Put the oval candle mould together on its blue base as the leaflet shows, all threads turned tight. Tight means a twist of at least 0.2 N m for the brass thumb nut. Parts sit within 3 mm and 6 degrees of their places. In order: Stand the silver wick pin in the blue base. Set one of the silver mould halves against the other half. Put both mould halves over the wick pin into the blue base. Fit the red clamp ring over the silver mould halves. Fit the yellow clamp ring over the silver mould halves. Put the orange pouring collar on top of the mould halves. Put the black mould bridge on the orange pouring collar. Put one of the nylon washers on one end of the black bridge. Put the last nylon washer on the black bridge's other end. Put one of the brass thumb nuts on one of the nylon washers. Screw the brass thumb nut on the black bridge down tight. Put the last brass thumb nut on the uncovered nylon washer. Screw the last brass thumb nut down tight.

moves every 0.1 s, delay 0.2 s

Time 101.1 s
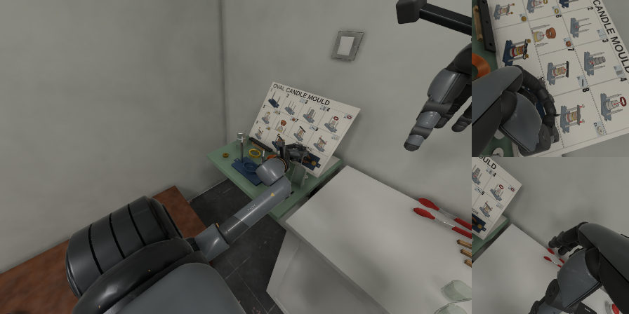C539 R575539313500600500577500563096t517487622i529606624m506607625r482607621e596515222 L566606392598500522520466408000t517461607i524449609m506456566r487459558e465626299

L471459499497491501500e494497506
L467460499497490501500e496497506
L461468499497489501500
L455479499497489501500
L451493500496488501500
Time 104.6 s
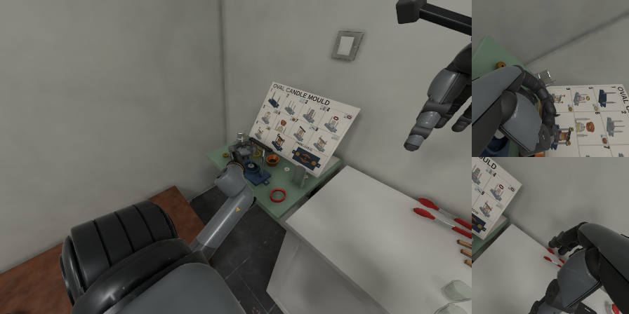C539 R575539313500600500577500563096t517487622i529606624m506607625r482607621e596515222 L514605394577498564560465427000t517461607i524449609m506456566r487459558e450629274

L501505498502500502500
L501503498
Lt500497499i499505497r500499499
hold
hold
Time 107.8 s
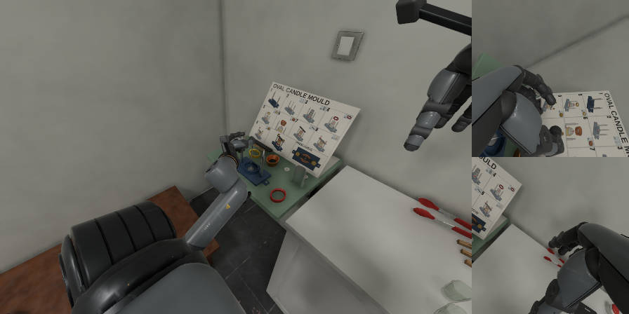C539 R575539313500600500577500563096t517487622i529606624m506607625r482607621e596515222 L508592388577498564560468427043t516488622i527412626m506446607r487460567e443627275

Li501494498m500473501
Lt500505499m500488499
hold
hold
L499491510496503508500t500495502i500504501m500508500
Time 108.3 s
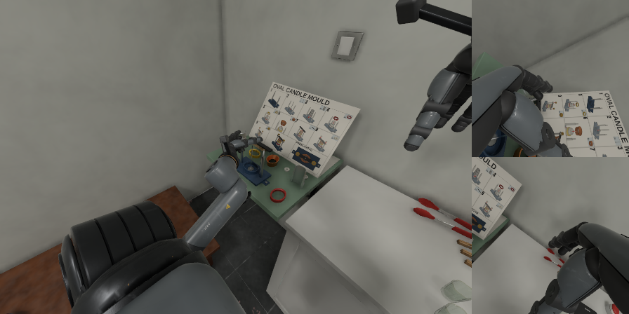C539 R575539313500600500577500563096t517487622i529606624m506607625r482607621e596515222 L508592388577498564560468427096t516512622i529397624m506395625r487460567e443627275

L499483521491506517500t500489502i499510501m500512500
L499484530488508523500t500487502i499510500m500511500e472472573
L499490535487509527500t500489500i499507499m500511500e478463574
L500493537487510529500t500490500i499506499m500512500e488458569
L501494537487509530500t500490500i499510500m500512500e497454564
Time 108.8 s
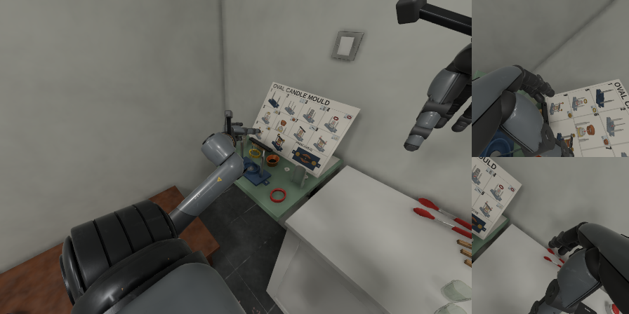C539 R575539313500600500577500563096t517487622i529606624m506607625r482607621e596515222 L508587400578533553561475425076t517500624i528408625m506406625r487460567e433616303

L501494537487509530500t500488500i499510500m500512500
L501496537487509529500t500490500i499510500m500512500
L500498538487509529500t500491500i499511500m500512500
L501501537487509529500t500491500i499512500m500513500
L502509534488509530500t500491500i499513500m500511500
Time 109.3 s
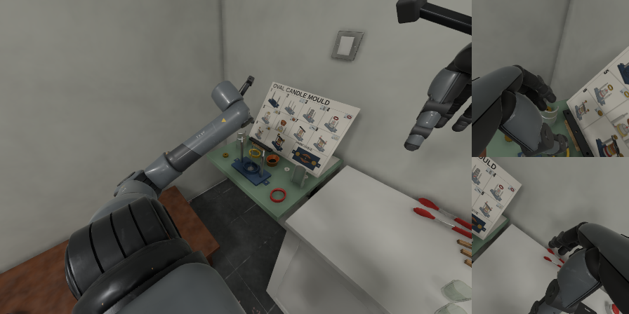C539 R575539313500600500577500563096t517487622i529606624m506607625r482607621e596515222 L507587420553581525557489418044t517485624i526423625m506426625r487460567e436589333

L502520531489509529500t500490500i499507500m500506500
L502534525490509528500i500504499m500501499
L504542519492508525500t500496499i500504499m500503499r500500499
L504539510496505516500i500503500m500501500r500500501
L503530503499502506500t500499499i500500501m500500501r500500501
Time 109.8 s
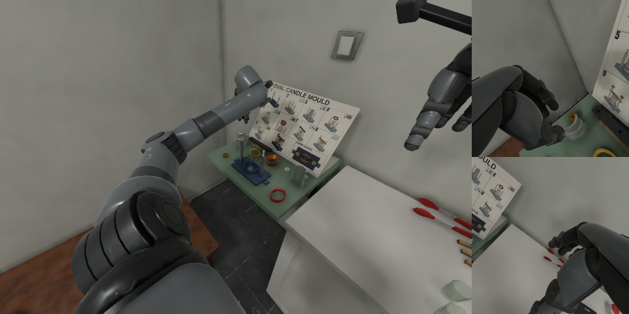C539 R575539313500600500577500563096t517487622i529606624m506607625r482607621e596515222 L506597434510599502547497412022t517473624i525435625m506435624r487460567e451574345

L502517499500501502500t500495499i500501499m500501499r500500499
L501506499t500499501i500501500m500501500r500500499
Lt500501500
Lt500498500i500503500m500502500r500500499
Lt500499500i500500499m500499500r500500501
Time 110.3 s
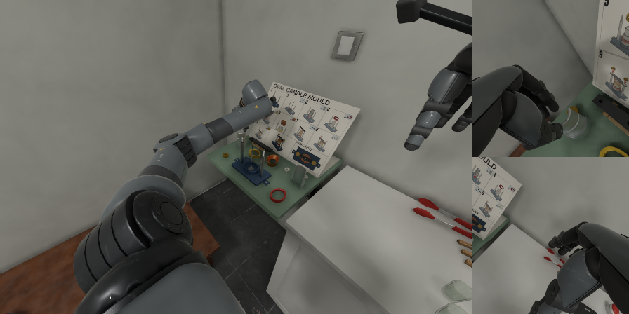C539 R575539313500600500577500563096t517487622i529606624m506607625r482607621e596515222 L506608435500600499544499410017t517470623i525437625m506437624r487460566e458576346

L501500499i500499500m500499500
L501504499
L502512499
L502517500501500500500
L501517500
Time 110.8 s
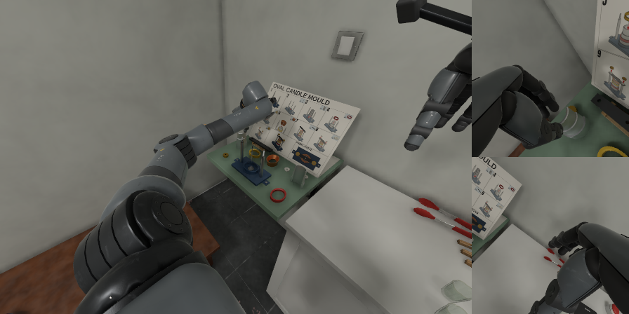C539 R575539313500600500577500563096t517487622i529606624m506607625r482607621e596515222 L507610435500600499544499410017t517470623i525437625m506437625r487460567e458577346

L500512500
L499505500
hold
hold
hold
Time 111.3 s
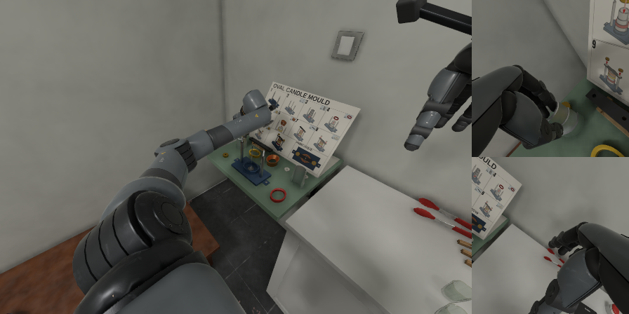C539 R575539313500600500577500563096t517487622i529606624m506607625r482607621e596515222 L507615435500600500544500410017t517470623i525437625m506437625r487460567e458580345

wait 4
L500499499
L499499499t500498500i500503500m500503500
Lt500496500i499506500m500505500
Lt500496500m500505500
L500500500t500496500i499506500m500505500
Lt500496500i499506500m500505500
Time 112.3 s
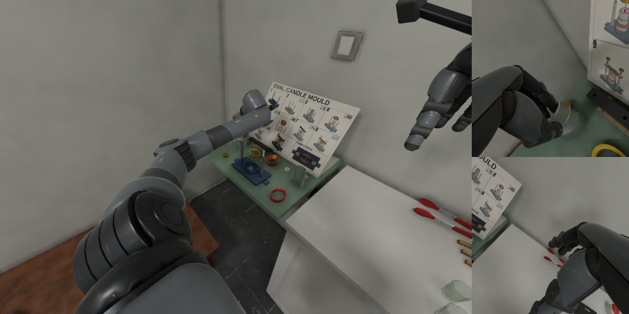C539 R575539313500600500577500563096t517487622i529606624m506607625r482607621e596515222 L507615435500600500544500410009t517467623i525441625m506441625r487460567e457580345

Lt500496500i499506500m500505500
Lt500499500i500503499m500503500
Lt501494498i500504498m500502498r500500499
Lt501488496i500505497m500504497r500500497
Lt502484494i499507497m500506496
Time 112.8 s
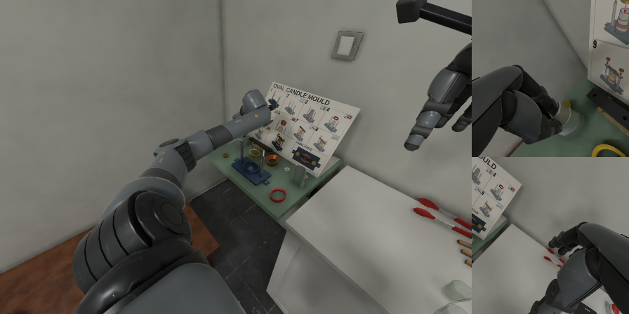C539 R575539313500600500577500563096t517487622i529606624m506607625r482607621e596515222 L507615435500600500544500410003t517465624i524446625m506445625r487460567e457580345

Lr500500497
Li499508497m500507497r500500497
Lr500500497
Lr500500497
Lr500500497
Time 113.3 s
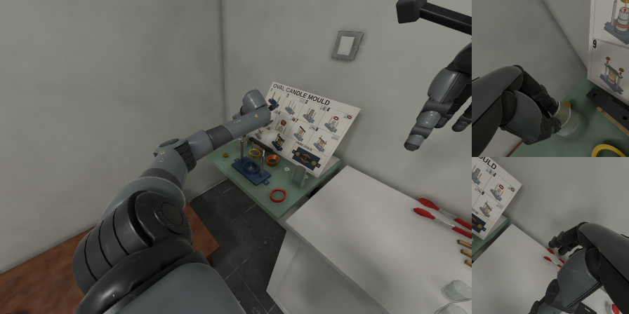C539 R575539313500600500577500563096t517487622i529606624m506607625r482607621e596515222 L507615435500600500544500410000t517463623i524446625m506446624r487460562e457580345

L500497500
L500488499r500499497
L502475497500502500500e496489502
L505463492500507500500e492485503
L509456485500512500500t501486495r500499499e489485502
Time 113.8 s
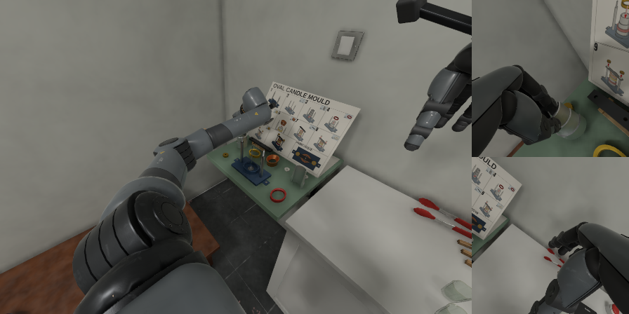C539 R575539313500600500577500563096t517487622i529606624m506607625r482607621e596515222 L507612435500600500544500410000t517463623i524446625m506446624r487459558e457579345

L513455479500515500500e488486501
L516458474500517500500e487487500
L522469467500520500500
L527481460500522500500
L529491456500522500500
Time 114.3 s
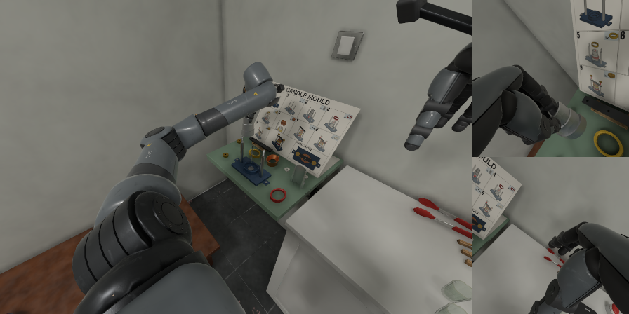C539 R575539313500600500577500563096t517487622i529606624m506607625r482607621e596515222 L514589424500600501519501402000t517463623i524446625m506446624r487458557e451571346

L529497456500522499500
L530500455499522499500
L530501455499522500500e497504498
L530501455500522500500e500503499
L531501455500522499500e502505499
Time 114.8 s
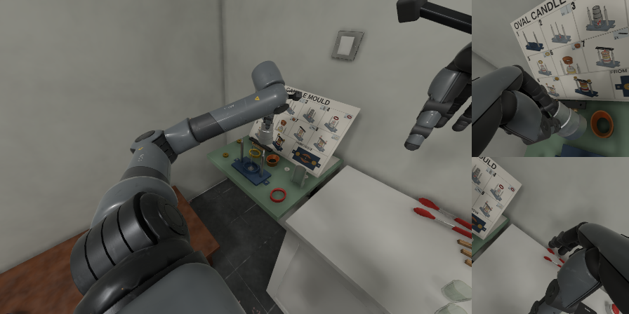C539 R575538313500600500577500563096t517487622i529606624m506607625r482607621e596515222 L531586398500600501473501404000t517463623i524446625m506446624r487458557e445573344

L530505456499522499500
L528511457499522500500
L524524463500520500500
L521536471500519499500
L515542478499516499500
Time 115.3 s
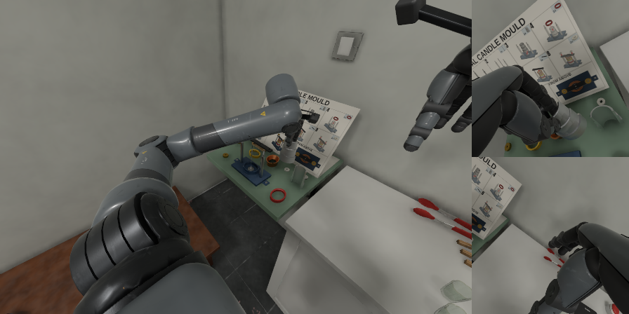C539 R575539313500600500577500563096t517487622i529606624m506607625r482607621e596516222 L547592375501600502437502423000t517463623i524446625m506446624r487458557e447578343

L510541484499512499500
L506534491500507499500
L502525497
L500513499
hold
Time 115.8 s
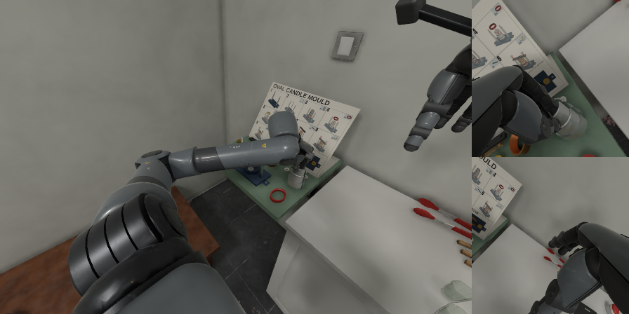C539 R575539313500600500577500563096t517487622i529606624m506607625r482607621e596516222 L552612367502600501423502436000t517463623i524446625m506446624r487458557e445586339

hold
L500499500
hold
L501500501501498499500
L502500502503497498500
L503502503
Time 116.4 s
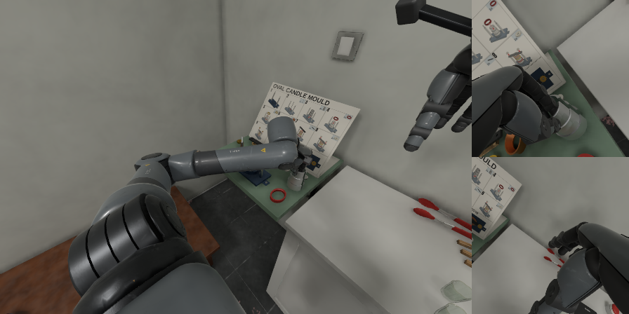C539 R575539313500600500577500563096t517487622i529606624m506607625r482607621e596516222 L552613367502600501423502436000t517463623i524446625m506446624r487458557e444587338

L503505503
L502506502
L501505501
L501503500
hold
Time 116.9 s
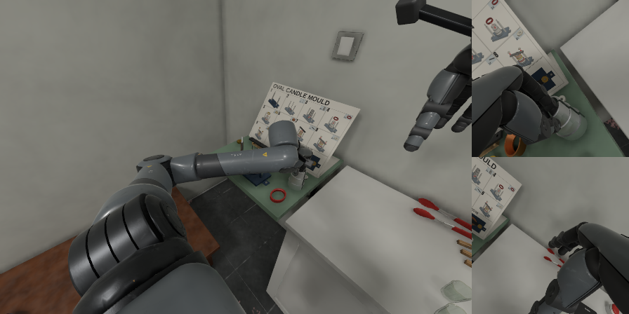C539 R575539313500600500577500563096t517487622i529606624m506607625r482607621e596516222 L554615369504600504425505434000t517463623i524446625m506446624r487458557e445588338

hold
hold
Lt501493498i500504499m500504498
Lt499500500i500501500m500501500
Lt500501500i500499500m500499500
Lt500501500i500498500m500498500
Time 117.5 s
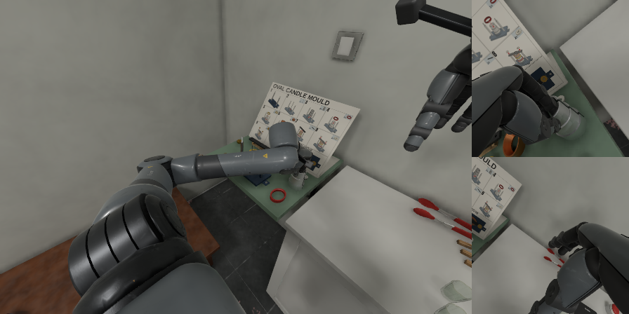C539 R575539313500600500577500563096t517487622i529606624m506607625r482607621e596516222 L554616369504600504425505434001t517463623i524446625m506446624r487458557e445588338

Lt500501500i500497500m500497500
Lt500502500i500497500m500497500
Lt500503500m500497500
Lt500502500
Lt500499500m500499500
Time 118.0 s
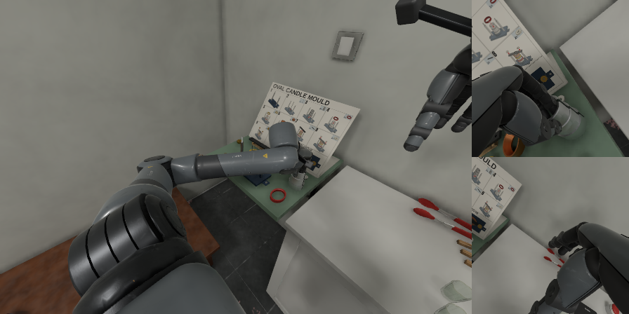C539 R575539313500600500577500563096t517487622i529606624m506607625r482607621e596516222 L554616369504600504425505434008t516466623i524442625m506442625r487458557e445588338

hold
hold
hold
L500490500t500504500i501493500m500495500r500501502
L501479501t500510500i501488500m500489500r500501505
L506474506498501502500t500516500i501485500m500484500r500501505
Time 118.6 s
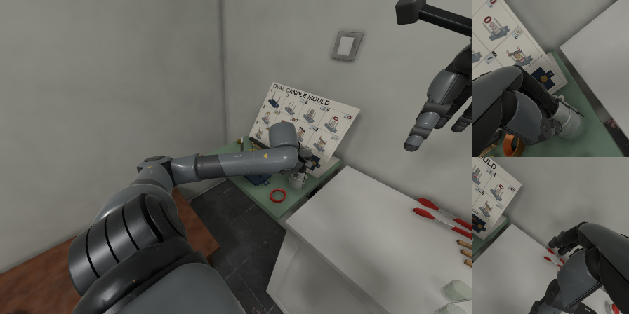C539 R575539313500600500577500563096t517487622i529606624m506607625r482607621e596516222 L554615369504600503425505434008t516466623i525442625m506441625r487458557e445588338

L511477509496501504500t500518500i502483500m500483500r500501506
L509493507497501503500m500489500r500501505
L504510503r500500504
L500511500
hold
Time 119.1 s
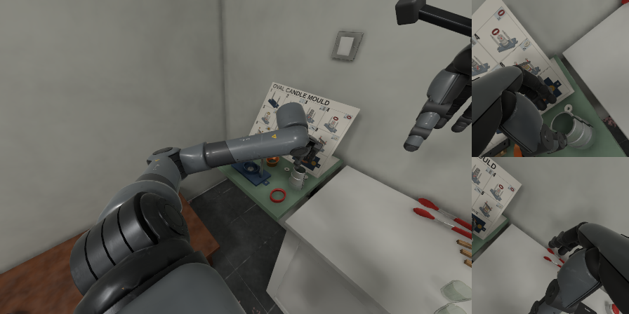C539 R575539313500600500577500563096t517487622i529606624m506607625r482607621e596515222 L557608372500600499424500435050t516486623i527420625m506420625r487460565e452585342

Lr500500501
hold
L500501500
L500508500
L500515500
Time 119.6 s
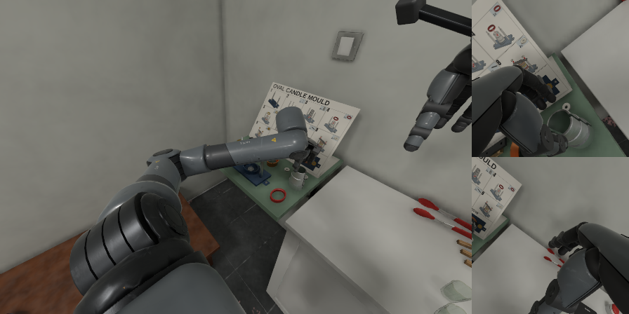C539 R575539313500600500577500563096t517487622i529606624m506607625r482607621e596516222 L557609372500600500424500435051t516487623i527419625m506420625r487460567e452586341

L500517500
L500515501
L500509500
hold
hold
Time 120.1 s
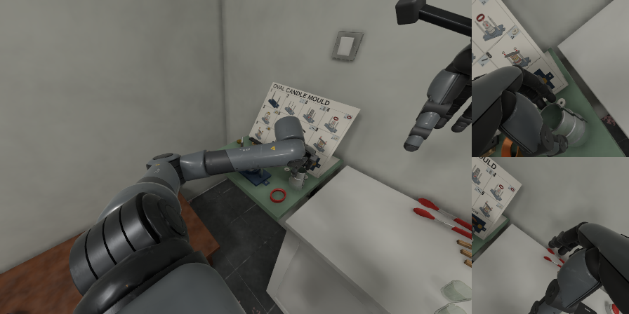C539 R575539313500600500577500563096t517487622i529606624m506607625r482607621e596516222 L557617372500600500424500435051t516487623i527419625m506420625r487460567e451588340

hold
L500500500t501494500i499506500m500506500
Lt501488500i499511500m500511500
Lt500492500i499509500m500508500
Lt500495499i500502499m500502499r500500499
Lt501489498i500504499m500504498r500500497
Lt502482496i499507498m500508497
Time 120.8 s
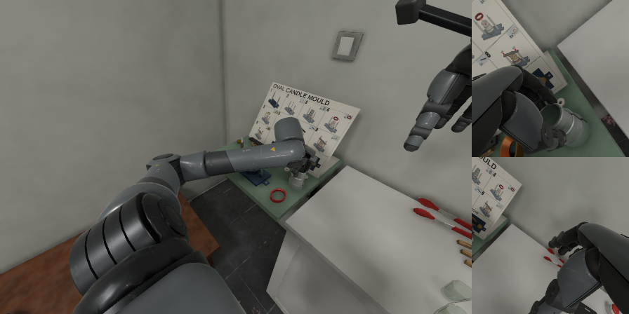C539 R575539313500600500577500563096t517487622i529606624m506607625r482607621e596516222 L557617372500600500424500435035t517479623i526428625m506428625r487460567e451588340

Lt501483496i499509498r500500497
Lt501483496i499510498m500510497r500500497
Lr500500497
Lr500500497
Lm500509498r500500497
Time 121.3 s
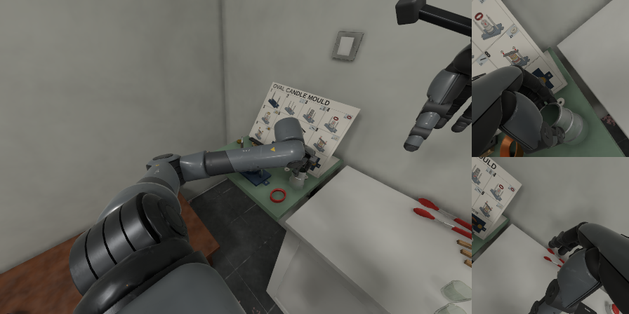C539 R575539313500600500577500563096t517487622i529606624m506607625r482607621e596516222 L557617372500600500424500435031t517476623i526429624m506429624r487459563e451588340

hold
Lr500499497
hold
hold
Lr500499499
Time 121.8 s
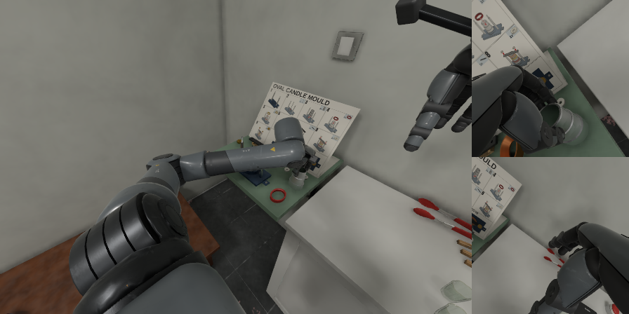C539 R575539313500600500577500563096t517487622i529606624m506607625r482607621e596516222 L557617372500600500424500435031t517476623i526429624m506429624r487459558e451588340

Lr500499499
hold
Lr500499500
hold
hold
hold
Lt502483496
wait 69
L500498500
L499488500e500492504
L498475501
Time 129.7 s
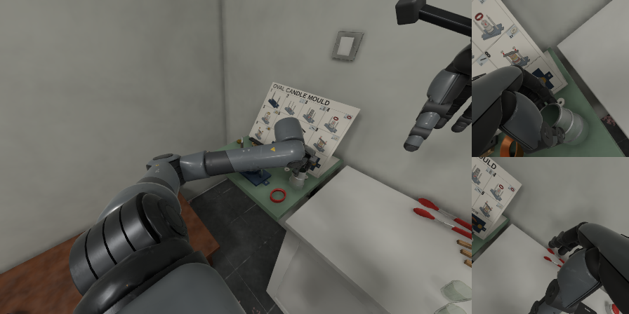C539 R575539313500600500577500563096t517487622i529606624m506607625r482607621e596516222 L557617372500600500424500435031t517476623i526429624m506429624r486457557e451588340

L492462503t502482496
L486454505
L484449507
L483448508500500501500
L483449508
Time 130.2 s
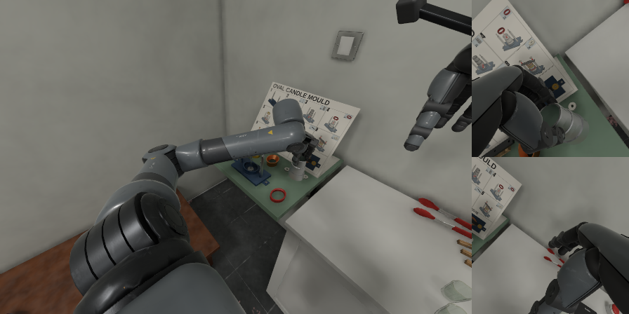C539 R575539313500600500577500563096t517487622i529606624m506607625r482607621e596515222 L554601373501600500424500435031t517476623i526429624m506429624r486457557e449581342

L481451510
L472460514
L462472518
L455487521
L452500523
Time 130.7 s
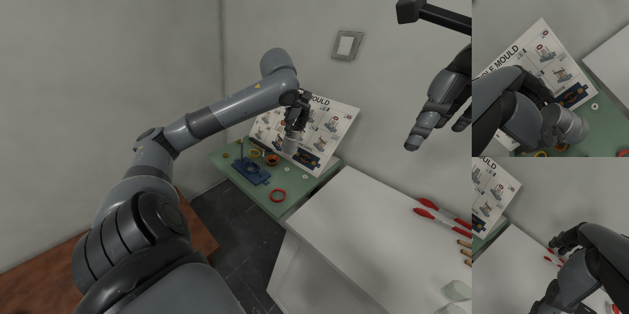C539 R575539313500600500577500563096t517487622i529606624m506607625r482607621e596515222 L542575379500600500424500435031t517476623i526429624m506429624r486457557e446571344

L454511523
L460518520
L472527513
R501500499 L486535507
L495538503
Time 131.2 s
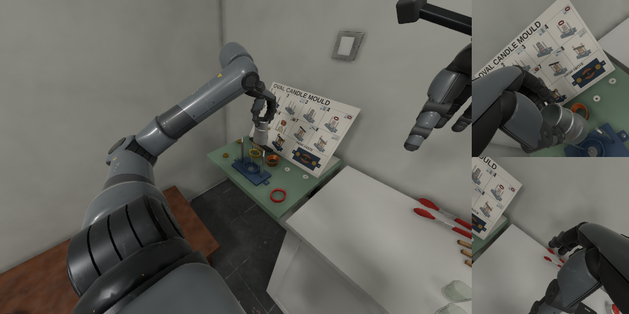C539 R575539313500600500577500563096t517487622i529606624m506607625r482607621e596515222 L518576391501600499424500435031t517476623i526429624m506429624r486457557e432575337

L500539500
L501539499
L500538499
L499532499
L500523500
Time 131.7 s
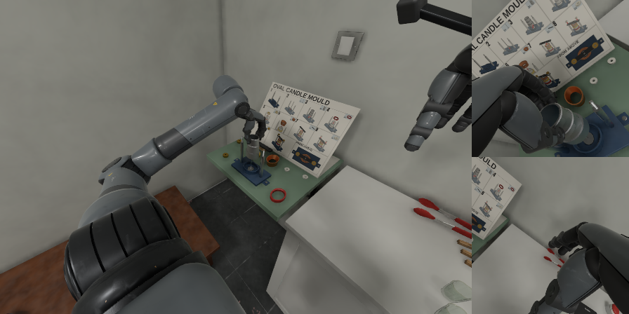C539 R575539313500600500577500563096t517487622i529606624m506607625r482607621e596515222 L514599393500600499424500435031t517476623i526429624m506429624r486457557e427587329

L500511500
hold
L500499499
hold
R499500500
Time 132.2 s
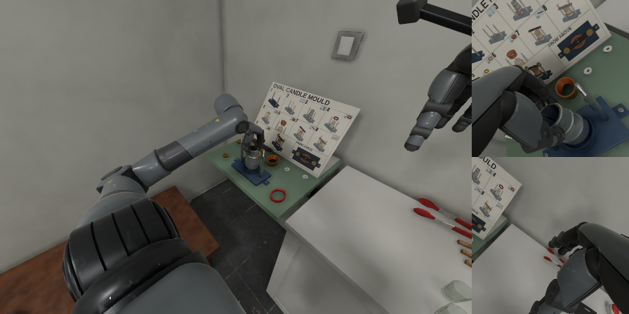C539 R575539313500600500577500563096t517487622i529606624m506607625r482607621e596515222 L514608393500600500424500435031t517476623i526429624m506429624r486457557e427589327

L499499499501499500500
hold
L499501498
L500503499
L500505499
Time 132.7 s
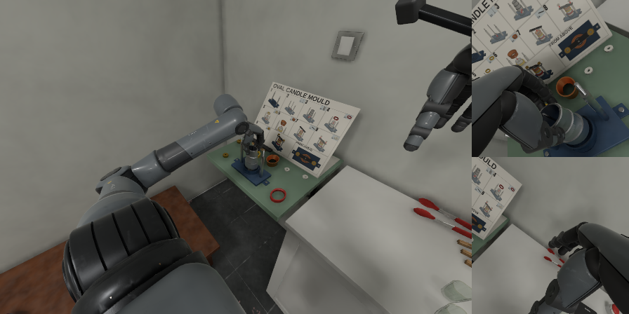C539 R575539313500600500577500563096t517487622i529606624m506607625r482607621e596515222 L514608393500600501425500434031t517476623i526429624m506429624r486457557e426589327

L500506500
L500507500
L500506500
L500503499
L500501499
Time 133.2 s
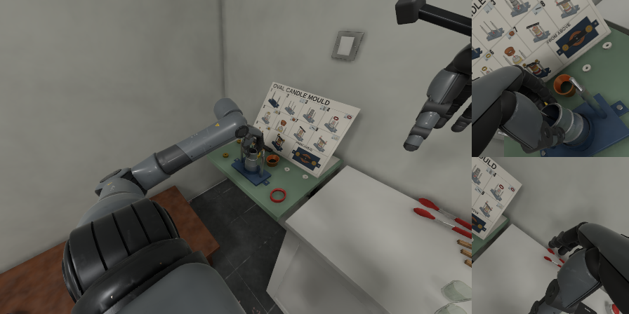C539 R575539313500600500577500563096t517487622i529606624m506607625r482607621e596515222 L514612392500600500425500434031t517476623i526429624m506429624r486457557e426591326

hold
hold
Lt502487497i500507499m500506498
Lt501495499i500502499m500502499
Lt500501500i500499500m500499500
Lt500501500i500499500m500499500
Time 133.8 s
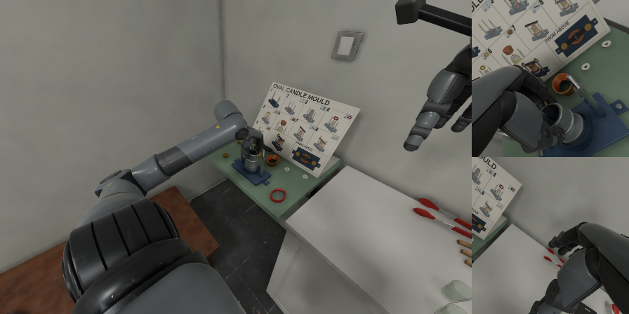C539 R575539313500600500577500563096t517487622i529606624m506607625r482607621e596515222 L514612392500600501425500434031t517476623i526429624m506429624r486457557e426591326

Lt500502500i500498500m500498500
Lt500502500i500498500m500498500
Lt500506500i500495500m500495500r500501502
Li500496500m500496500r500501505
Lt500504500r500501505
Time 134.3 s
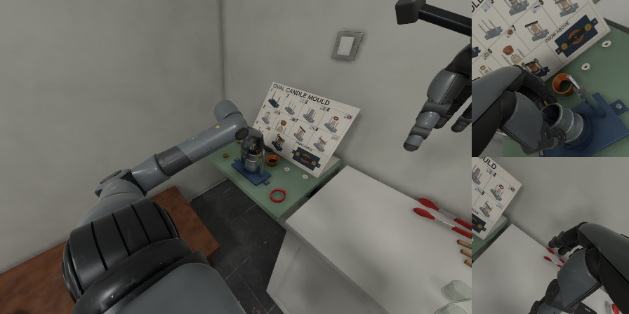C539 R575539313500600500577500563096t517487622i529606624m506607625r482607621e596515222 L514612392500600501425500434039t517480623i526425624m506425625r486457557e426591326

Lr500501505
Lr500501505
Lr500501504
Lr500501503
hold
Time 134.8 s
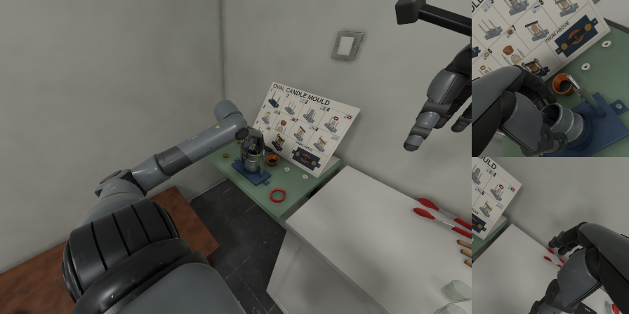C539 R575539313500600500577500563096t517487622i529606624m506607625r482607621e596515222 L514612392500600501425500434045t517484623i526422624m506422625r487459565e426591326

hold
L500487500
L501475499500501500500t500503500i500497500m500497500
L505470493501510500500t500508500i501492500m500491500
L510473485500521500500t500511500i501489500m500489500
L513483481500528500500
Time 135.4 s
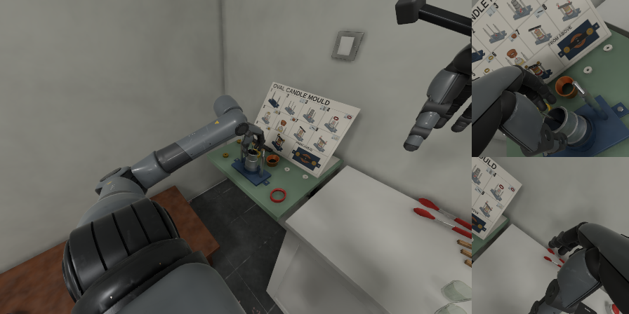C539 R575539313500600500577500563096t517487622i529606624m506607625r482607621e596515222 L514605392500600501423500436048t517486623i526421624m506421625r487460566e427588328

L515494479500531500500
L515499478499533500500
L515500478499533500500
L516500478499532500500
L515501478500532500500
